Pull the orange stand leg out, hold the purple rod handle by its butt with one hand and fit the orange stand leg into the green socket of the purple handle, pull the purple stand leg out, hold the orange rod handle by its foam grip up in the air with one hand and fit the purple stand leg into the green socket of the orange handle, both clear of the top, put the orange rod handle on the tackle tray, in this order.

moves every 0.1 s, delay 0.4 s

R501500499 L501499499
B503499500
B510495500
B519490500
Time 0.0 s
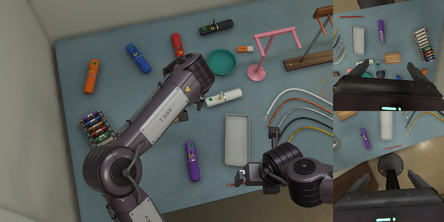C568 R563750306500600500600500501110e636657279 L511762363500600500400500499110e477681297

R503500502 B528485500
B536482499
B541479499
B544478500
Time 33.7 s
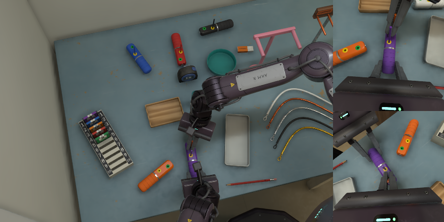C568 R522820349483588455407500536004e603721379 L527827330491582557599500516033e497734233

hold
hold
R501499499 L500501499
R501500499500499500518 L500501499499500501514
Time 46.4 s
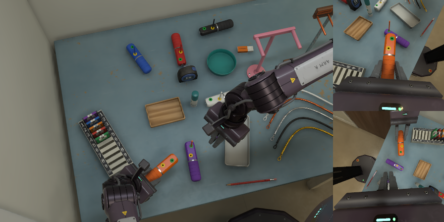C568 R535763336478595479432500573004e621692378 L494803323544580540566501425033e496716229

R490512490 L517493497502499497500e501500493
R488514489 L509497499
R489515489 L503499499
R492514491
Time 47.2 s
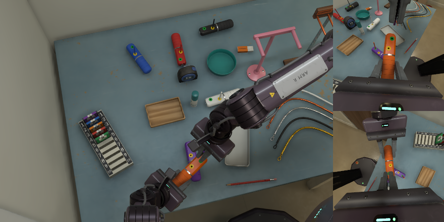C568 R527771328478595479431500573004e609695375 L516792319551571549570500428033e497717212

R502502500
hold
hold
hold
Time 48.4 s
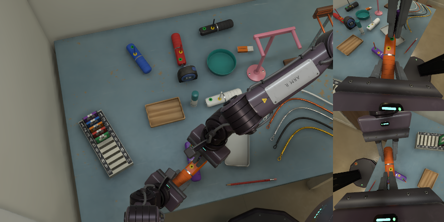C568 R525777326477595479431500573004e606697375 L516792319551571549570500428033e497717212

R501504500500499500500
R501504500
R501503500499499501500
R502502500
R502500500500500500500
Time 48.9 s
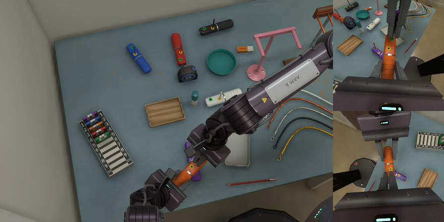C568 R525777326477595479431500573004e607697375 L516792319551571549570500428033e497717212

hold
hold
hold
R502501500e500498499
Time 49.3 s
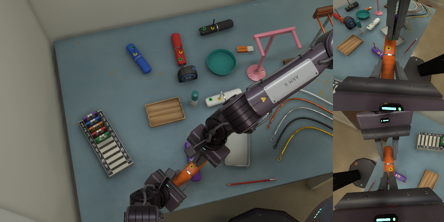C568 R525779326477595478430500572004e607699376 L516792319551571549570500428033e497717212

R502502500500501501500
R502503500
R502505500499500500500
R502506500
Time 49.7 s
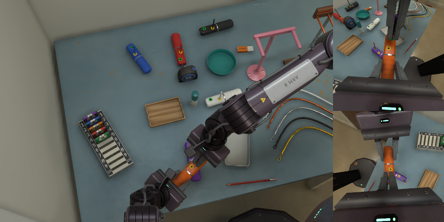C568 R525779326477595478431500572004e606698376 L516792319551571549570500428033e497717212

R502506501500500500500
hold
hold
hold
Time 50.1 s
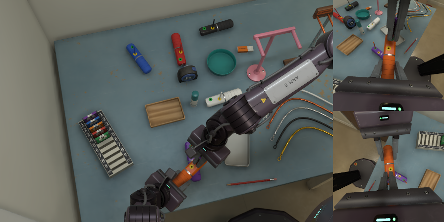C568 R525781326477595478431500572004e607699376 L516792318550572548570499428033e497717212

hold
hold
R501501500500500500520
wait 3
L501500499501500499500
hold
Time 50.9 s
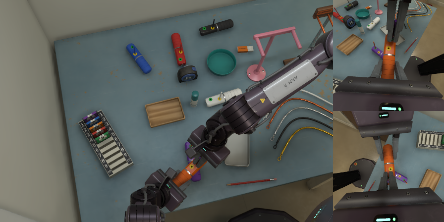C568 R525782327477595478431500572004e607699376 L516792319550572548570500428033e497716212

R503498501500500500540
R507496505500500500540
R512495509498501500540
R515493512495503500540
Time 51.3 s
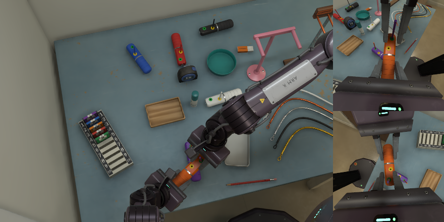C568 R525782327477595478431500572024e607700376 L516792319551571549569500428033e497717212

R515494510490508499540
R512496506482514497540
R508499502475517496540
R505500501472520495536e528527513
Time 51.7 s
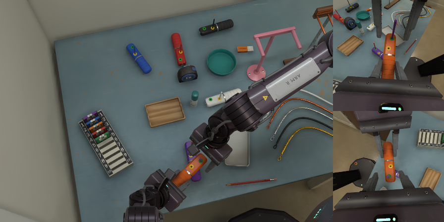C568 R527781328477595477431501572060e610700378 L516792319551570549569500428033e497717212

R503499500471521495500
R503499499470522496500 L501499499
R503498499470522496500
R502498501470521496500
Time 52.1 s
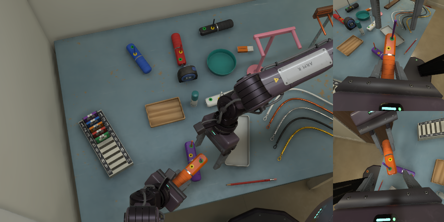C568 R533779332474587458447524581088e622708384 L516792319551570549569500428033e497717212

R501498502470521496500
R501498502470521495500
R501498502470521496500
R500498502472521496500
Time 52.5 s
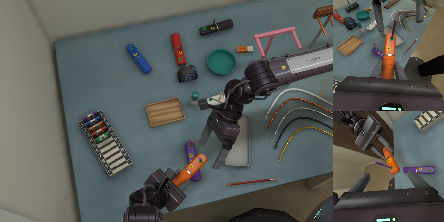C568 R533779332462564433477563574110e637721387 L516792319551570549570500428033e497717212

R496500498477517496500
R490501492483512498500e498510499
R485503486490507499500e487510501
R481504483496503500500
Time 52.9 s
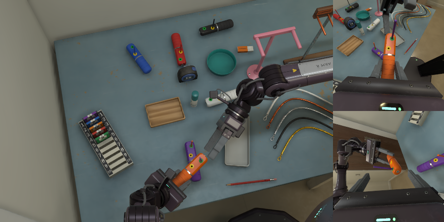C568 R534778333442534426503592540110e651732386 L516792319551570549569500428033e497717212

R483504483
R488503487
R494502493501500500466
R499502497
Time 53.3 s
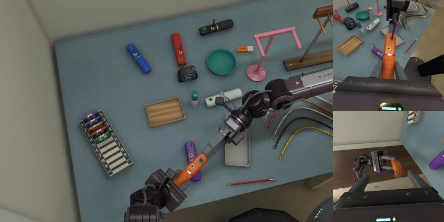C568 R530779331429518431512598512110e652738385 L516792319551571549569500428033e497717212

R501502499
hold
hold
hold
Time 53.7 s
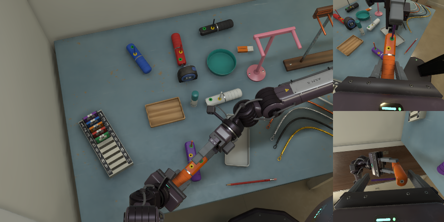C568 R523781325429517432513599512110e646741385 L516792319551570549569500428033e497717212

hold
hold
hold
hold
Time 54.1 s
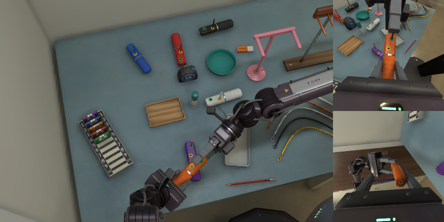C568 R523781325429518432513598512083e645742385 L516792319551571549569500428033e497717212

hold
R501500498
hold
hold
hold
R501500498500500500517
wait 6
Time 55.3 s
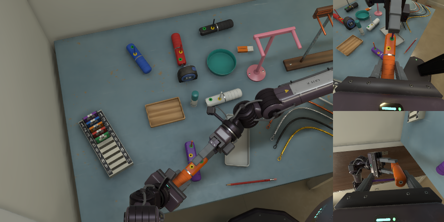C568 R524782325429517432513598512083e646742385 L516792319551571549569500428033e497717212

hold
R502498501
R506497505
R512496510
R518495515
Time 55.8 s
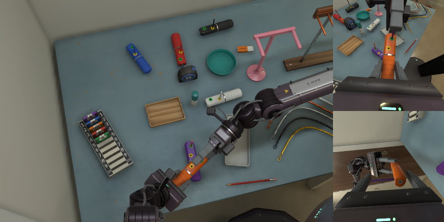C568 R524782325429517432513598512100e645742385 L516792319551570549569500428033e497717212

R521495517504497501460
R518495513510493502460
R512496507516488503460
R505499500523483503500
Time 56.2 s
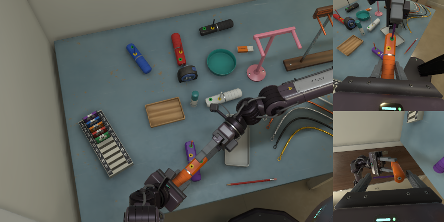C568 R527781328429518432513598512100e649740385 L516792319551570549569500428033e497717212

R501501496528479504460e471479507
R500501495531478504460e466474506
R500500496531478504460e464474503
R500500497531478504466e463472502
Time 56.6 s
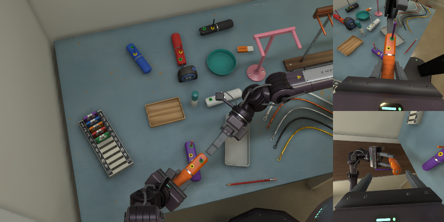C568 R534779334437528427506595532091e654735385 L516792319551571549569500428033e497717212

R500500497531478505500
R500500498531478505500
R499500499531478504500
R498499500530478504500
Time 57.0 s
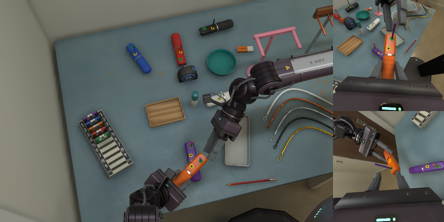C568 R533780332459558430482570569035e641725388 L516792319551570549569500428033e497717212

R497499499528479504500e466467485
R495500497524483503500
R492502494518488503500
R489504489510493502500
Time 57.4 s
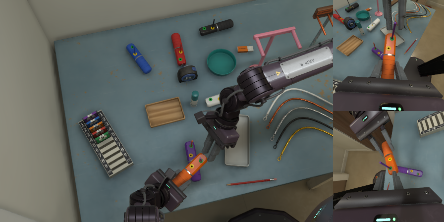C568 R533780332473584453451530582022e626712385 L516792319551570549569500428033e497717212

R488505488504497501500
R491504491
R495502494500500500478
hold
